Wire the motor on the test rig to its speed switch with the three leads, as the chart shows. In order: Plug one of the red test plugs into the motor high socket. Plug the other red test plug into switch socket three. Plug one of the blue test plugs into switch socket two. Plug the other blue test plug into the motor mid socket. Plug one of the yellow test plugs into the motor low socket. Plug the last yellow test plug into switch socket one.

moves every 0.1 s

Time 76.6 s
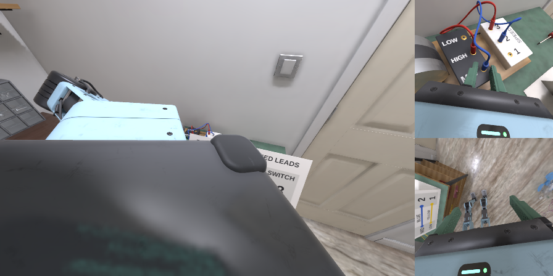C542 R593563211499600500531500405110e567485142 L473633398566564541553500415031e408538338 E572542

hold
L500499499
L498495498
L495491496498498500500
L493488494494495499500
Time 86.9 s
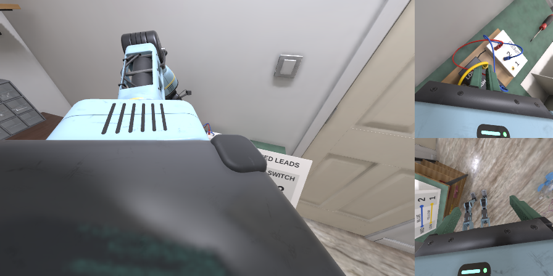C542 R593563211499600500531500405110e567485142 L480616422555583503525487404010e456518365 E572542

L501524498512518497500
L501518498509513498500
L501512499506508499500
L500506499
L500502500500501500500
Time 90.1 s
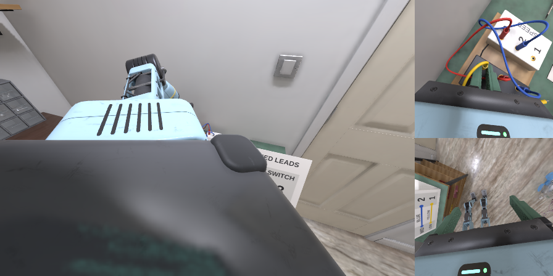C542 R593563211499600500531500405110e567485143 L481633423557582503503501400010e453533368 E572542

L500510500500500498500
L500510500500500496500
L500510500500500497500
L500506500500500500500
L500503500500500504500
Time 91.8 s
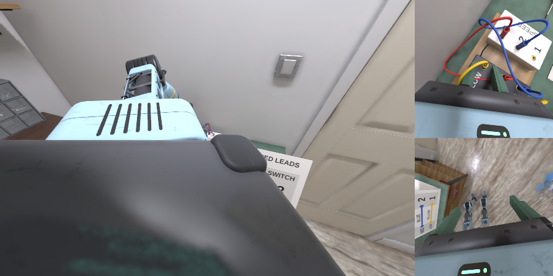C542 R593563211499600500531500405110e567485142 L481633423558581503503502400032e452533368 E572542

L498494500499499500500
L495488501498498500500
L492481502495496501500
L490475503492492502500
L488471503488488504500
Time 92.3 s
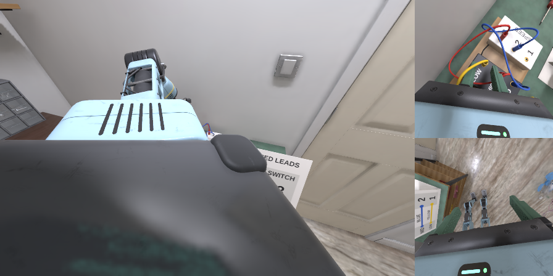C542 R593563211499600500531500405110e567485142 L478625423557582501510495401032e454528367 E572542

L488469502485484505500e515479499
L488470499483482506500
L489474495481481506500
L489480489481480506500
L488486483481480507500
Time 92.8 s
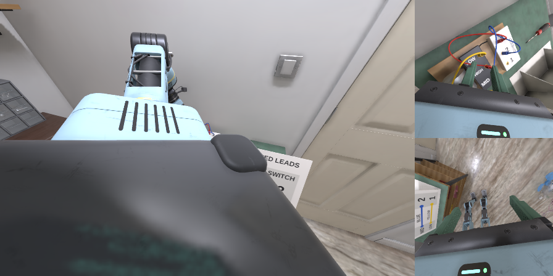C542 R593563211499600500531500405110e567485142 L472611421549587493544468416032e461518366 E572542

L488492476481480507500
L489498472482480507500
L491505471482480507500
L492509470482480508500
L492511471482480508500
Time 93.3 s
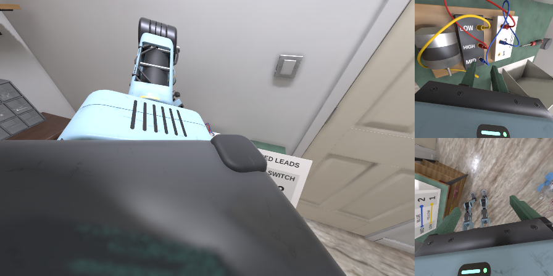C542 R593563211499600500531500405110e567485142 L467611407543588481575453453032e468512365 E572542

L493512471482480508500
L494514472482480509500
L494516473482481509500
L495517473483481509500
L496518473483480509500
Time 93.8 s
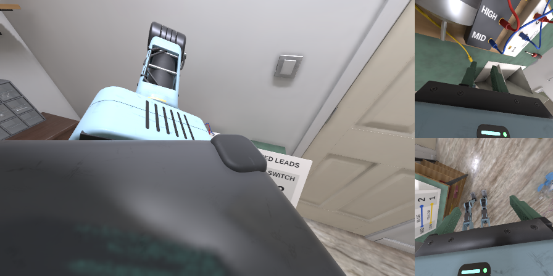C542 R593563211499600500531500405110e567485142 L464619391538586467591459500032e472516366 E572542

L496517474482480510500
L496518474482481510500
L498520475483482510500
L499521476483482510500
L500520479484484510500
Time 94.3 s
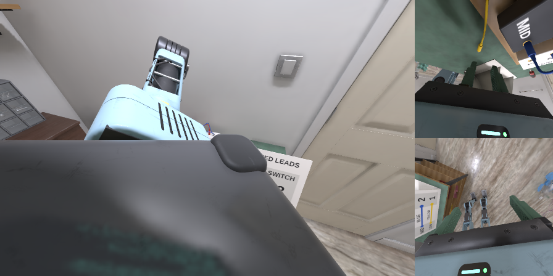C542 R593563211499600500531500405110e567485142 L462630378537580454589484543032e473524369 E572542

L500518483487487508500
L500515487491491506500
L501510491495495503500
L501505496498498501500
hold
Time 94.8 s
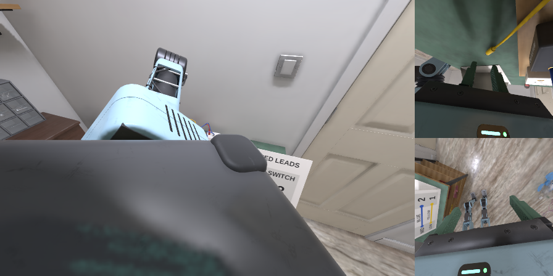C542 R593563211499600500531500405110e567485142 L463637371538576448582499557032e471530370 E572542

hold
hold
L501504501500500501500
L502508502
L503513503
L504517503
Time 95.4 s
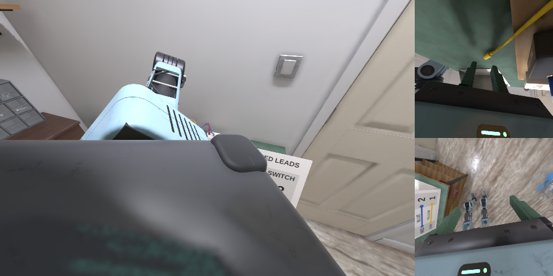C542 R593563211499600500531500405110e567485142 L463641372537577448582500557032e469533371 E572542

L504518502
L504517500
L503513499
L502509499
L501506499
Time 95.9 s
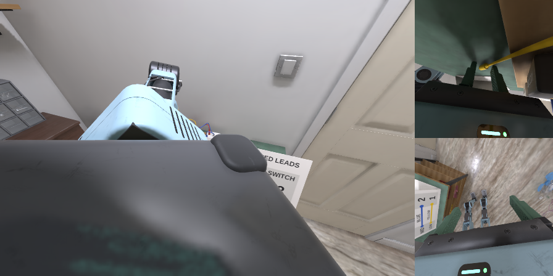C542 R593563211499600500531500405110e567485142 L465648372537577448582500558032e465538371 E572542

L500504500
hold
hold
L500503500500500500500
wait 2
L500502500
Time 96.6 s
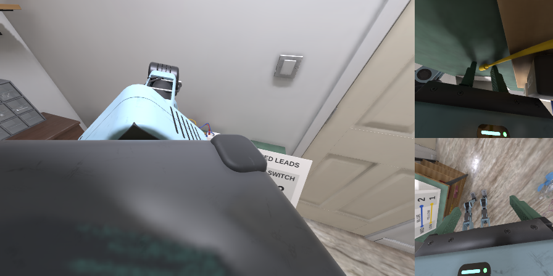C542 R593563211499600500531500405110e567485143 L465648373537576447582500557032e464539371 E572542

L500501500500500500468
hold
hold
hold
L500500500
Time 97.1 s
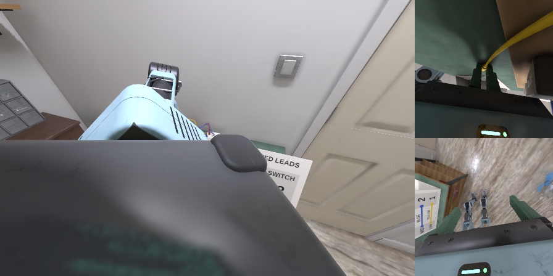C542 R593563211499600500531500405110e567485142 L465648373537576447582500557011e464539371 E572542

L500494500
L500485500
L499473500502501499500
L498463500504502498500
L497456500507505496500
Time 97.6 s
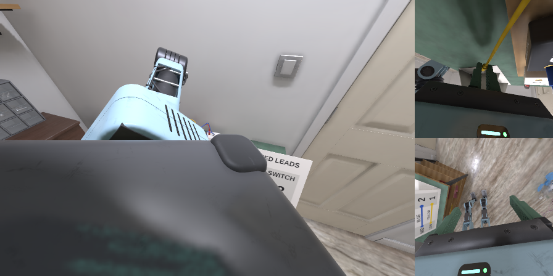C542 R593563211500600500531500405110e567485142 L464635373537578450583496555011e471530370 E572542

L497454500510508494500
L497457501515511492500
L497462502518514490500
L497465502520515490500
L499467503521516490500
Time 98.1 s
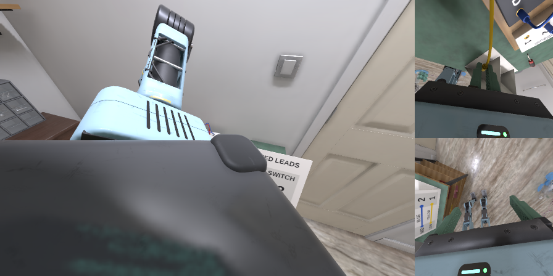C542 R593563211499600500531500405110e567485142 L463613373540585467590468529011e478508363 E572542

L503469505521516491500
L507471507521517492500
L513478509522517494500
L519486511522516494500
L523496513522516495500
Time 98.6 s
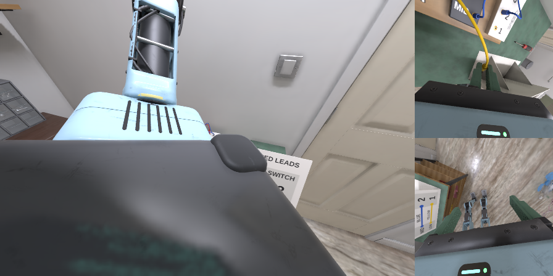C542 R593563211499600500531500405110e567485142 L469601378545589489587454484011e475491353 E572542

L526505514522517496500
L527512514523517497500e481497495
L528517514523516497500
L527520513523516498500
L525520513523516500500
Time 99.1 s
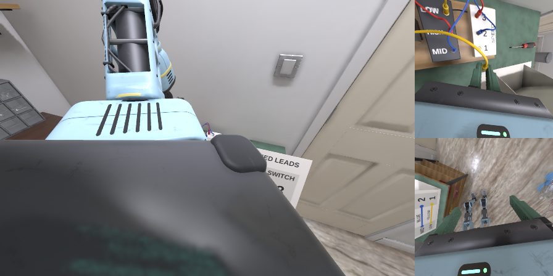C542 R593563211499600500531500405110e567485142 L483609386549586512573466440011e462490350 E572542

L520517511520513501500
L516515509516511501500
L514514508514510501500
L511511506512508501500
L508507504508505500500
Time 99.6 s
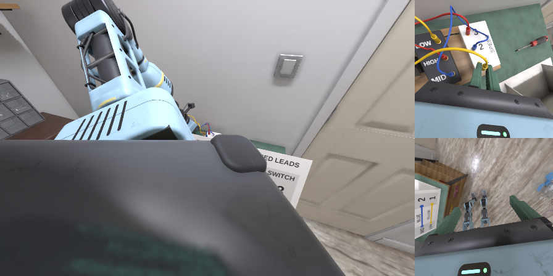C542 R593563211499600500531500405110e567485142 L491617390551582525561486422011e441502351 E572542

L505505502505503500500e484514500
L504505501504503501500e498507503
L504506501505503501500e507503506
L503505504505503501500e518498509
L502504504505502501500e534492512
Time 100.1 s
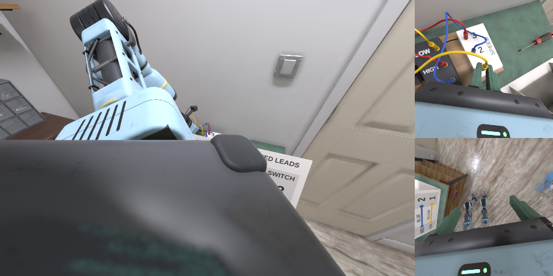C542 R593563211500600500531500405110e567485142 L493619391552580529557493418011e441505354 E572542

L502505503505502500500e546492514
L502506503505502500500e551495514
L502506503504502501500e553500513
L502508501504503501500e551506512
L501507500e533506507
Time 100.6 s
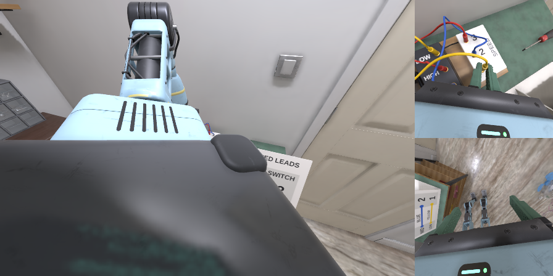C542 R593563211500600500531500405110e567485142 L495623392553579532552500415011e467504361 E572542

Le513504503
hold
hold
hold
hold
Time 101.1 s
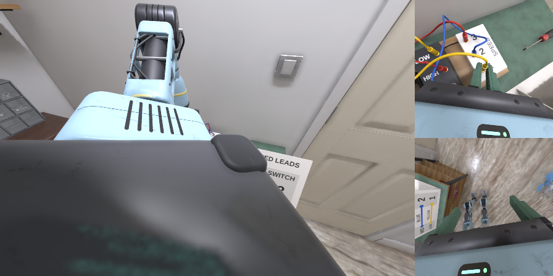C542 R593563211499600500531500405110e567485142 L495624392553578532552500415011e471505362 E572542

L501503499e504503501
L501507499e510505503
L501510499e515509505
L501511500501500501500e517511506
L500512500e514513506
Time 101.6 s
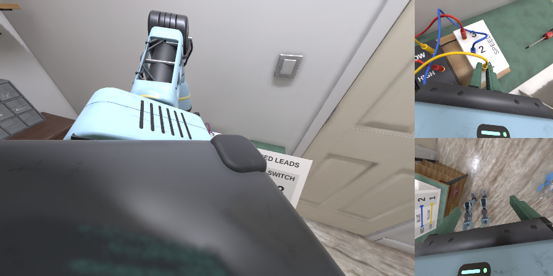C542 R593563211500600500531500405110e567485142 L496628392552579533552501415011e476509363 E572542

L500509500e509510504
L499507500e506508503
L499504500e504506502
L499503500e501503501
Le500501500
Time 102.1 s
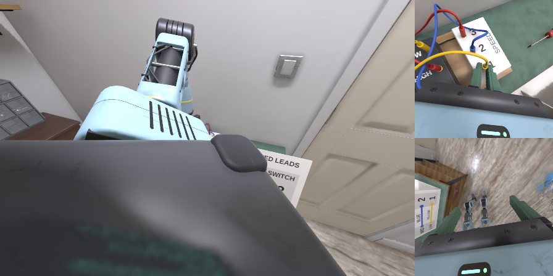C542 R593563211499600500531500405110e567485142 L496630392553578533552501415011e479512365 E572542

hold
hold
L499504500e504503501
L500507500e506509503
L500510500499499501500e506508503
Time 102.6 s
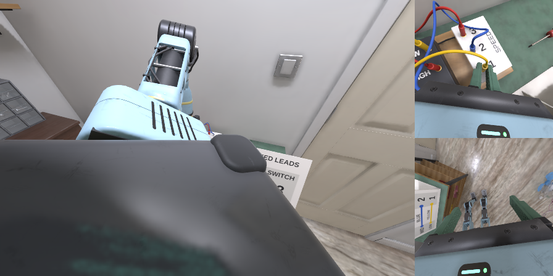C542 R593563211500600500531500405110e567486143 L496631392553578533552501415011e481514366 E572542

L500512501498500503500e503508503
L500513501497500503500e507507502
L500511501e509505501
L499510501499499502500e506508502
L499510501500500500500e501508503
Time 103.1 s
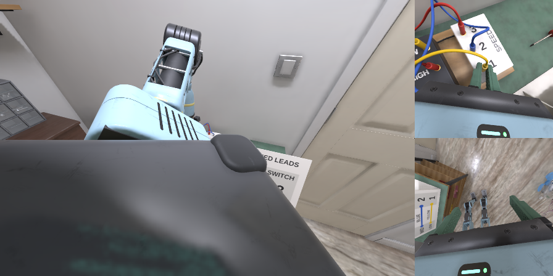C542 R593563211500600500531500405110e567485143 L496633392552578533553501415011e483515367 E572542

L499510501501500498500e501511504
L499509500501500498500e506511503
L499506501499500502500e512504500
L500503501497500504500e518498497
L500501501497500504500
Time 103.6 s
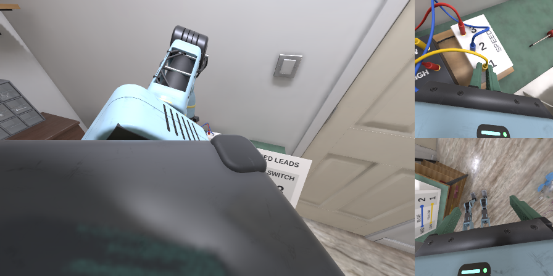C542 R593563211499600500531500405110e566485142 L496632391553578533552500415011e487517366 E572542

L499499501
hold
hold
hold
L499500500
L499501500501499501521
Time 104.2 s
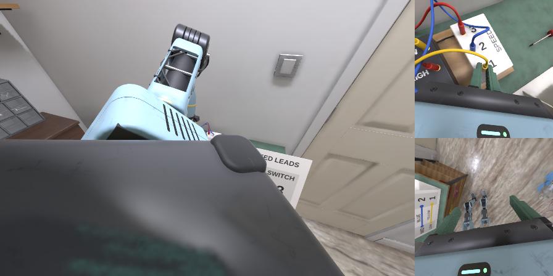C542 R593563211500600500531500405110e567485142 L496632391553579532552500415011e489516365 E572542

hold
L500501500500500500500
hold
L500499500
L497494499
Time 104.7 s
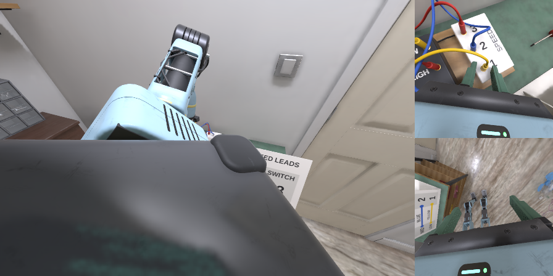C542 R593563211500600500531500405110e567485142 L495632391552579533553501415032e489516365 E572542

L494489497499500501500
L489480496498500503500
L484472495497500504500
L477465494497500505500
L469462494496500506500e513474483
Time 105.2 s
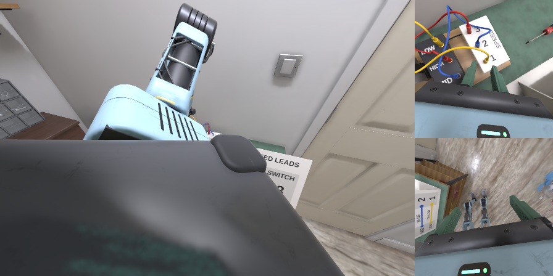C542 R593563211499600500531500405110e567485142 L488620389548583530553501415032e493506360 E572542

L464464494496500505500e509479486
L462470495497500504500e501488492
L464479497e495494498
L468486498499500501500e491501503
L477494499e490504505
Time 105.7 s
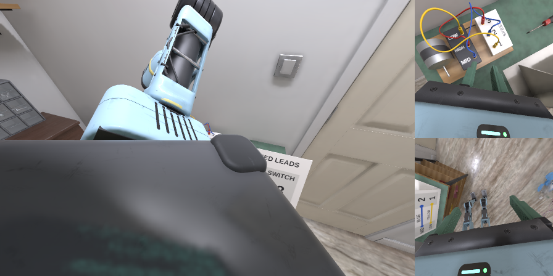C542 R593563211500600500531500405110e567485142 L469606387542587527553500415032e494500356 E572542

L485499499500500500500
L493501500
hold
hold
hold
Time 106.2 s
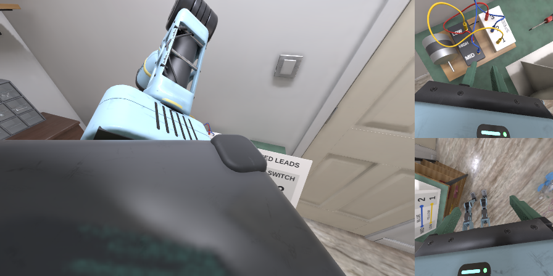C542 R593563211499600500531500405110e567485142 L465606386542587526553500415032e491501358 E572542

hold
hold
hold
hold
hold
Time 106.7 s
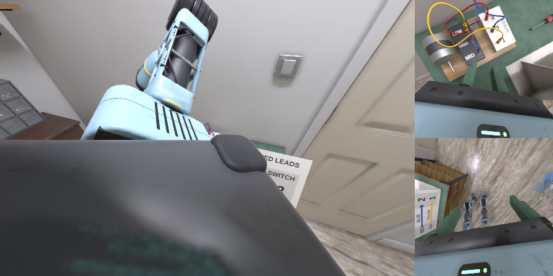C542 R593563211499600500531500405110e567485142 L465606386542587526553500415032e491501358 E572542

done
